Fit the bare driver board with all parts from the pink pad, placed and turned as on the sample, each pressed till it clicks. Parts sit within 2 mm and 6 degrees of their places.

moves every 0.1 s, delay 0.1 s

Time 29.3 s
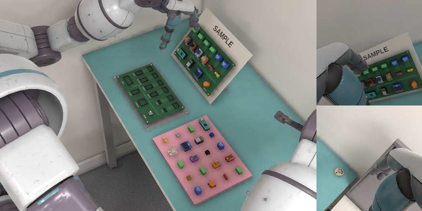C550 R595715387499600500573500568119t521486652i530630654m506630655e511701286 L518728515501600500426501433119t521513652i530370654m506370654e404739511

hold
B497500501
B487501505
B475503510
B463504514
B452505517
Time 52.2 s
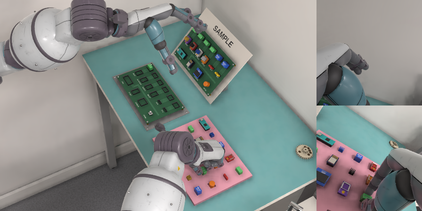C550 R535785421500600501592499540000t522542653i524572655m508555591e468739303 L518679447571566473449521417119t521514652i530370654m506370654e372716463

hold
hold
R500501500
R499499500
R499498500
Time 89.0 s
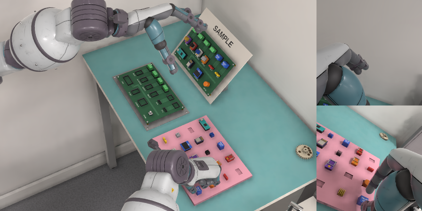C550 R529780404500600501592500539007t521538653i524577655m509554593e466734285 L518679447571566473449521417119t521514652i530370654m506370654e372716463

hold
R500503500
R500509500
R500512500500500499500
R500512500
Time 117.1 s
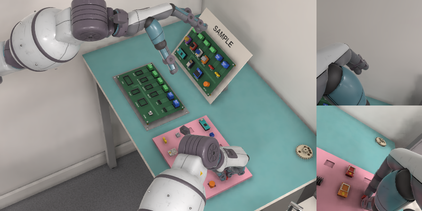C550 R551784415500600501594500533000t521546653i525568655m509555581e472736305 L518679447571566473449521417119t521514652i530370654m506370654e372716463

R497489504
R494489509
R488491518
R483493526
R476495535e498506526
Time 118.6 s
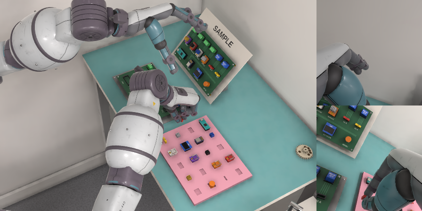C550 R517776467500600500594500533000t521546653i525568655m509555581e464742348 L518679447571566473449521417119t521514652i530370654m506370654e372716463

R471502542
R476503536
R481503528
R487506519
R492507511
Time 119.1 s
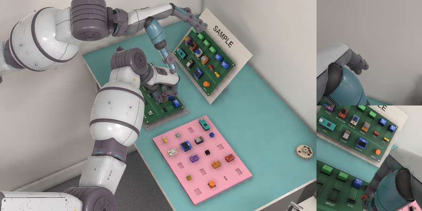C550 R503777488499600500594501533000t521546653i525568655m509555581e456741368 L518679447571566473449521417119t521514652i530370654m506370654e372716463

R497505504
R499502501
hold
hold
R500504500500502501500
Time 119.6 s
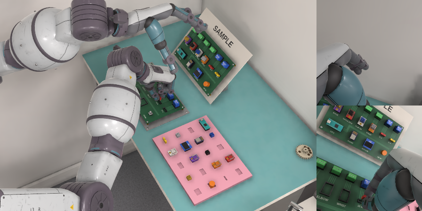C550 R501779491500600500594500533000t521546653i525568655m509555581e454741370 L518679447571566473449521417119t521514652i530370654m506370654e372716463

R501507500500504502500
R501507500
R501504500500501500500
R500504500
R500504500
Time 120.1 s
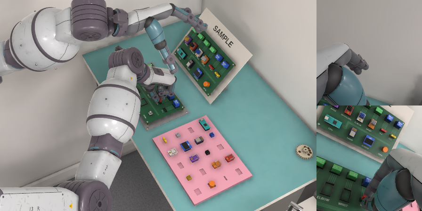C550 R501782491498600500595502530000t521546653i525568655m509555581e453741371 L518679447571566473449521417119t521514652i530370654m506370654e372716463

R500503500
R500503500
hold
hold
hold
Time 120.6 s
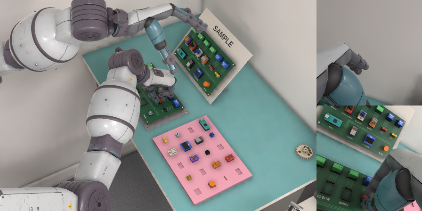C550 R501783491498600500596502530000t521546653i525568655m509555581e452741371 L518679447571566473449521417119t521514652i530370654m506370654e372716463

Rt502505499i501495499
Rt500502500i500498500
Rt500499500i500500499
Ri500501500
R500501500t500499500
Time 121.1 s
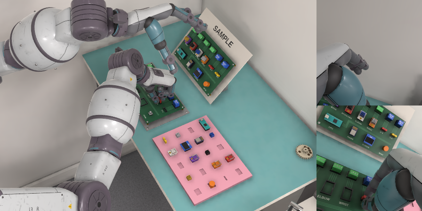C550 R501783491498600500596502530000t521545654i524568655m509555581e452741371 L518679447571566473449521417119t521514652i530370654m506370654e372716463

Rt500499500i500501500
Rt500497499i499503499
Rt500494500i499508500m500499503
Ri499507500m500500503
Rt500497500m500497505
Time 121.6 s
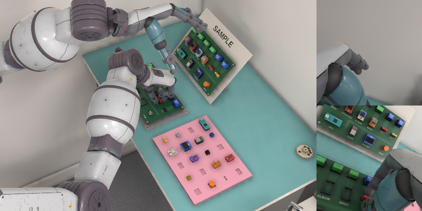C550 R501783491498600500596502530003t521541653i524574655m509554583e452742371 L518679447571566473449521417119t521514652i530370654m506370654e372716463

Rt501500500m500498505
Rm500498505
R500499500m500500503
R500495500m500501502e504497501
R499490499m500501502e505497500
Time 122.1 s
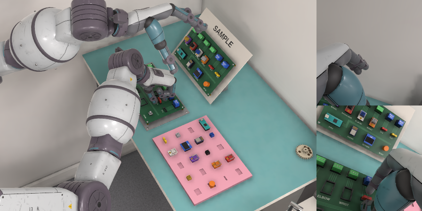C550 R501783491498600500596502530005t522540653i523577655m509552590e452742371 L518679447571566473449521417119t521514652i530370654m506370654e372716463

R495490497501499500500m500501502
R490494495502498501500m500501502
R490497494503498501500
R492499496502498501500m500501501
R496502498501499500500
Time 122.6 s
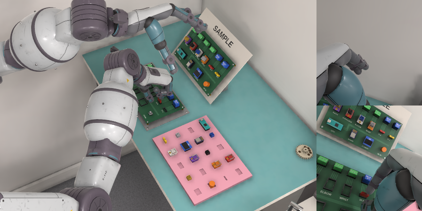C550 R497779489497600504595501532005t522540653i523577655m509554592e453743367 L518679447571566473449521417119t521514652i530370654m506370654e372716463

R499505500
R500511500
R500516500
R499516499
Ri500499500
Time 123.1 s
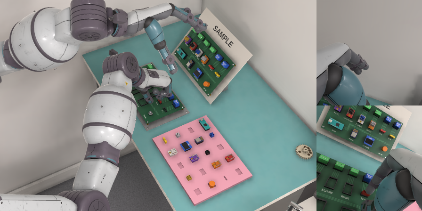C550 R497781489499600505595500532006t522540653i523577655m509554593e452744366 L517679447571566473449521417119t521514652i530370654m506370654e372716463

hold
R499512499
R498503499
R499495499
R500494500
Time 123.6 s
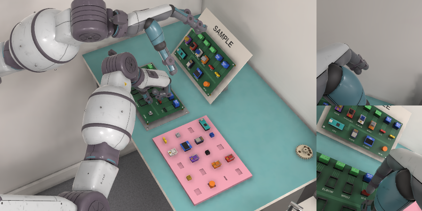C550 R496781489499600505595500533007t522540653i523579656m509554593e452744366 L518680447570566473449521417119t521514652i530370654m506370654e372716463

Ri501495499
R500496500500500501500
Ri500500499
R500500499t500501500i499500500
R501499496
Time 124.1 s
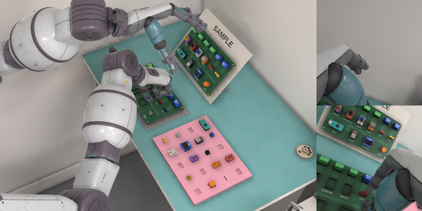C550 R497779489497600504595501533005t522540653i524575654m509554593e453744366 L518679447571566473449521417119t521514652i530370654m506370654e372716463

R502496490i500500501
R504495480499500500500
R506496471e510503474
R508499461499500500500
R510501453498500500500
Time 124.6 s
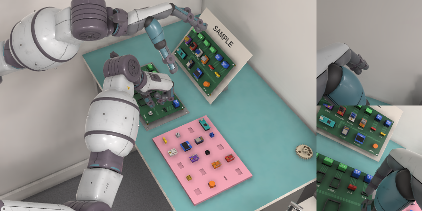C550 R499776479498600504595501533004t522541653i524575655m509554593e455745359 L518679447571566473449521417119t521514652i530370654m506370654e372716463

R511502451498499500500
R511502453
R508505460498500500500
R506507469
R505509480e504499479
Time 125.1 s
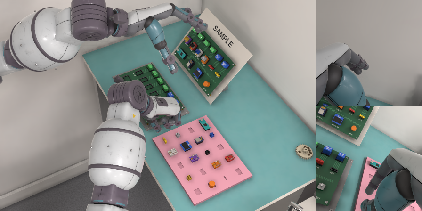C550 R504777454499600501594501533004t522541653i524575655m509554593e459748336 L518679447571566473449521417119t521514652i530370654m506370654e372716463

R503510488499500500500
R502507494
R500504498
hold
hold
R499506500
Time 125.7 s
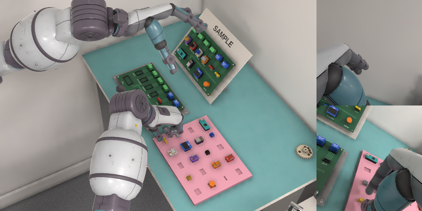C550 R505780450499600500594501533004t522541653i524575655m509554593e460748329 L518679447571566473449521417119t521514652i530370654m506370654e372716463

R499512500500500499500
R499513500
R500510501
hold
R500503500
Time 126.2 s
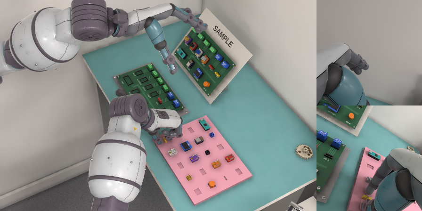C550 R505785450500600500594500533004t522541653i524575655m509554593e458749329 L518679447571566473449521417119t521514652i530370654m506370654e372716463

Rt499502500i500497500
Rt500505500i501494500
Ri501493500
Rt500505500i501492499
Rt500505500i501493499
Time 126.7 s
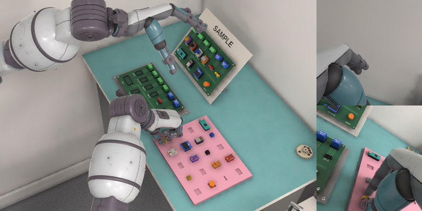C550 R505785450500600501594499533000t522545653i524572656m509554593e458749329 L518679447571566473449521417119t521514652i530370654m506370654e372716463

Rt500502500
R499503499t500503499i501494498m500500499
Rt500505498i501491497m500500496
hold
Rm500500496
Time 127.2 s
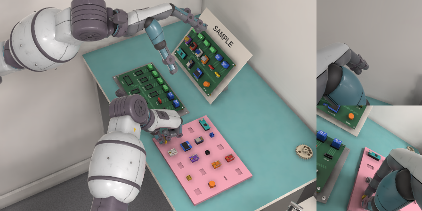C550 R505785450500600501594500533000t522547653i524568656m509554591e458749329 L518679447571566473449521417119t521514652i530370654m506370654e372716463

Ri501493498m500500496
hold
Rm500500496
hold
R499502500m500500496
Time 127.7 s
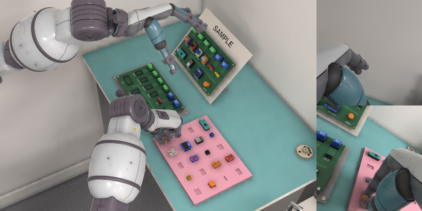C550 R505785450500600501594500533000t522547653i524568656m509554585e458749329 L518679447571566473449521417119t521514652i530370654m506370654e372716463

R499500500
R500498500
R500496500
R500493500
R500491500
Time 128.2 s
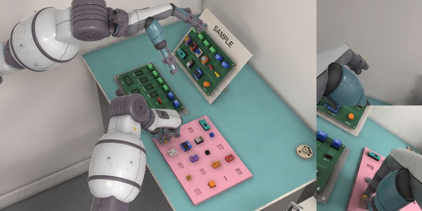C550 R505784450500600501594500533000t522547653i524568656m509554581e458749329 L518679447571566473449521417119t521514652i530370654m506370654e372716463

R500489505
R500488512
R500490522
R501493532
R501496544
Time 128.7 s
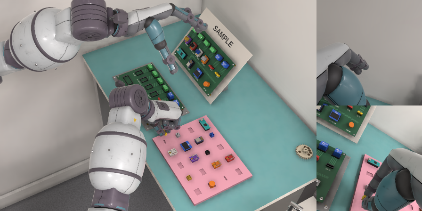C550 R505778455500600501594500533000t521546653i525568656m509554581e459748335 L518679447571566473449521417119t521514652i530370654m506370654e372716463

R500498551e499490549
R500499546
R501501536
R500504524
R500506514
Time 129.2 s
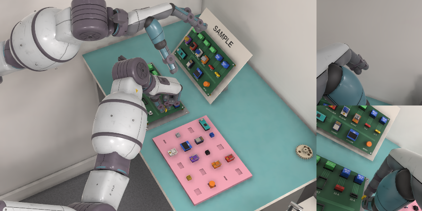C550 R506778478499600500594501533000t521546653i525568656m509554581e458743359 L518679447571566473449521417119t521514652i530370654m506370654e372716463

R500505506
hold
Rt501506498m500501500
R500501499
hold
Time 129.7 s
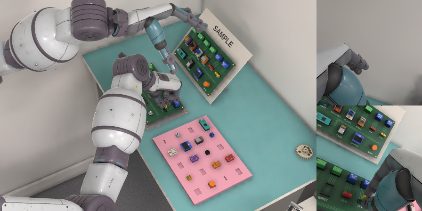C550 R505779482500600500594500533000t522546653i525568656m509555581e457742362 L518679447571566473449521417119t521514652i530370654m506370654e372716463

hold
R501504500501503501500
R501507499502505501500
R500508499501504501500
R500505500
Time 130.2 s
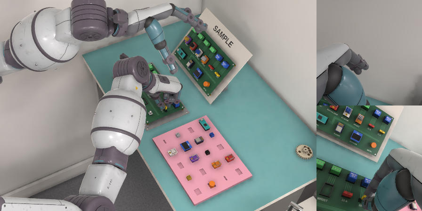C550 R506781482498600502596501529000t522546653i525568656m509555581e456743362 L518679447571566473449521417119t521514652i530370654m506370654e372716463

R501503501
R500503500
R500503500
R500503500
R500503499
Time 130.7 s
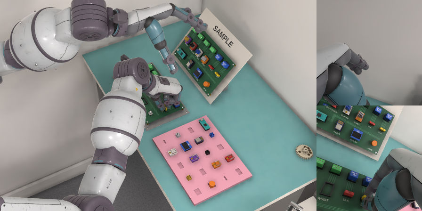C550 R506783482498600502596501528000t522546653i525568656m509555581e455744362 L518679447571566473449521417119t521514652i530370654m506370654e372716463

hold
hold
hold
R500501500t501503499i501497499
Rt500500501i500500501
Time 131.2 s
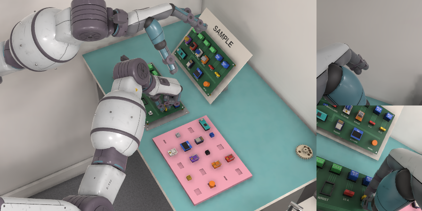C550 R506783482498600502596501528000t522546653i525568656m509555581e455744362 L518679447571566473449521417119t521514652i530370654m506370654e372716463

Rt500499500
Ri500501500
Rt500499499i500501500
Ri500502500
Rt500495500i499506500m500500501
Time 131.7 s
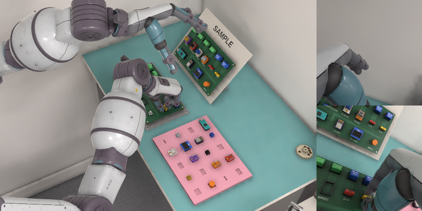C550 R506784482498600502596501528000t522544653i525570656m509555581e455744362 L518679447571566473449521417119t521514652i530370654m506370654e372716463

Rt500494500i499508499m500499506
Ri499506499m500500507
Rt500499500m500501505
Rm500500503
Ri500499500m500500503
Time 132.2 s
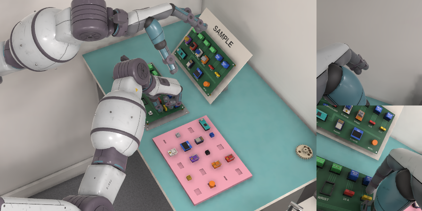C550 R506783482498600502596501528007t521539653i524577655m509555588e455744362 L518679447571566473449521417119t521514652i530370654m506370654e372716463

R500497500i500499500
R500492500m499500503
R497490498501499500500
R491492496502497501500
R489496494502496501500
R491498495
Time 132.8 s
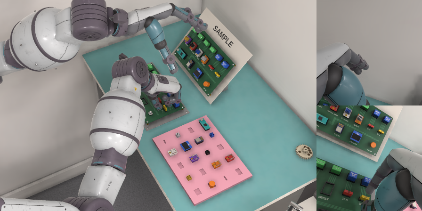C550 R504780481498600503595501530006t522540653i524576655m508555592e455744360 L518679447571566473449521417119t521514652i530370654m506370654e372716463

R494501498500498500500
R498503500
R500507500
R500513500e500501497
R499516499500500501500
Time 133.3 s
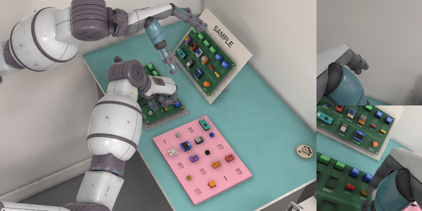C550 R501780480498600505594500533005t522540653i524575654m508555592e455746358 L518679447571566473449521417119t521514652i530370654m506370654e372716463

R499516499i500503501
R499515499
Ri499504502
R499510499
R499500499i499505502
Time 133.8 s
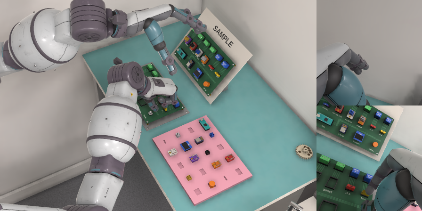C550 R502780480499600506594499533005t521539653i524574654m508555592e455746357 L517680447571566473449521417119t521514652i530370654m506370654e372716463

R500496499
R501496500
hold
Ri500499499
Ri500498499
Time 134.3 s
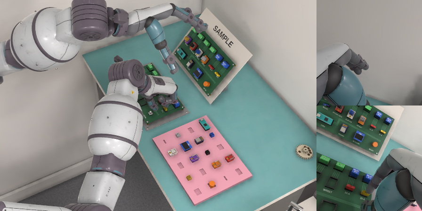C550 R501779480497600505594501533007t521539653i523579656m508555592e456745357 L518679447571566473449521417119t521514652i530370654m506370654e373716463

hold
R500500500
R500491500
R500483500
R500487500
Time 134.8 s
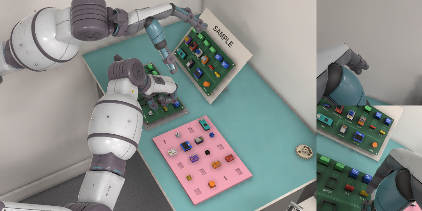C550 R501777480497600505594501533006t521539653i524577655m508555592e456745358 L518679447571566473449521417119t521514652i530370654m506370654e372716463

R500497499
hold
hold
R500501500
Rt499495502i499508502
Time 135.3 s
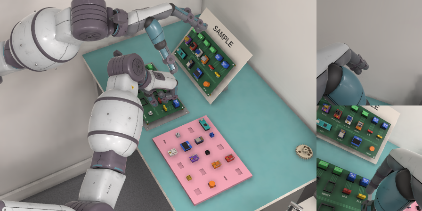C550 R501773480497600505594501533006t522539653i524577655m508555592e457744358 L518679447571566473449521417119t521514652i530370654m506370654e372716463

Rt499479503i498525503
Rt500465502i498540500
Rt501456497i499540496
Rt501468496i500527495
Rt500482496
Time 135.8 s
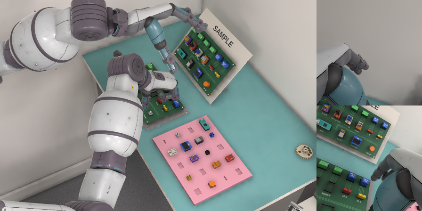C550 R501774480497600505594501533070t521498655i521622655m508555592e457744358 L518679447571566473449521417119t521514652i530370654m506370654e372716463

hold
hold
Rt500499500
hold
hold
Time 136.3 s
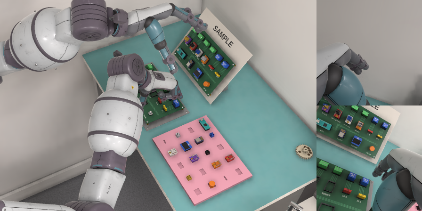C550 R501774480497600505594501533086t521486652i522629653m508555592e457744358 L518679447571566473449521417119t521514652i530370654m506370654e372716463

R503500496t500508502i500491502
R506500490t500511502i500488502
R511501481t500510501i500487501
R515501473t500509500i500489500e510500473
R521501463500499499500t500509500i500490500
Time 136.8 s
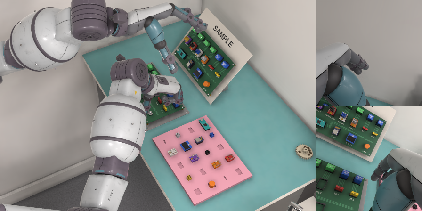C550 R505774474497600505594501533067t521498654i522614655m508555592e458745354 L518679447571566473449521417119t521514652i530370654m506370654e372716463

R526500455t500510500i500490498
R528501452500499500500t500510500i500490492
R528501453t500508497i501490487
R527503454500499500500t501508491i503491483e511494455
R525506455t502509486i503491489e510493456
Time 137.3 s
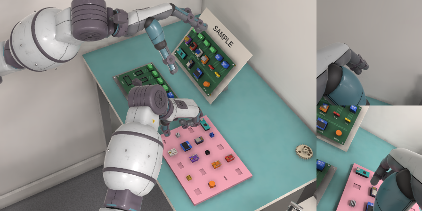C550 R519774450499600505594499535042t522513652i523596644m508555592e464744332 L518679447571566473449521417119t521514652i530370654m506370654e372716463

R522507462500499499500t502509483i502491495
R518508470t501509488i501491499
R512511480t500509494i501490500
R507514489t500510498i501495500
R503510495i500495500
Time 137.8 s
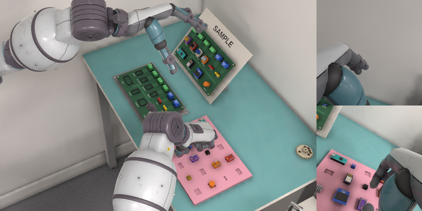C550 R528778433500600505593498536020t524528634i526581636m508555592e467742314 L518679447571566473449521417119t521514652i530370654m506370654e372716463

Rt500506500i500497500
Rt500506500
Rt500498500i500497499
R500501500t500498500i500498500
Rt500501500i500498500
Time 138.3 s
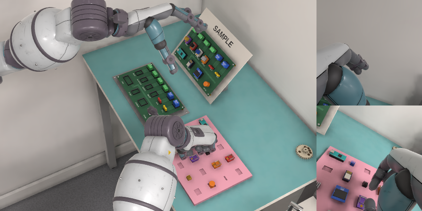C550 R529780432500600505593498536011t524535633i526577635m508555592e466742312 L518679447571566473449521417119t521514652i530370654m506370654e372716463

Rt500504500
Rt500505500
Rt500501500
Rt500501499i500497499m501500499
Rt500501500i500499500m500500501
R500502500t500501500
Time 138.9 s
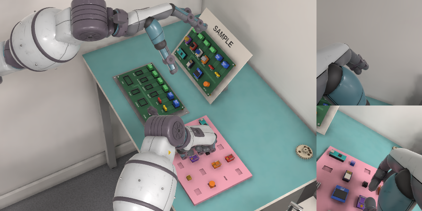C550 R529780432500600505593498536006t524539633i527574635m509555592e466742313 L518679447571566473449521417119t521514652i530370654m506370654e372716463

R500511500t500502500i500501500
R500519500
R500514500
hold
hold
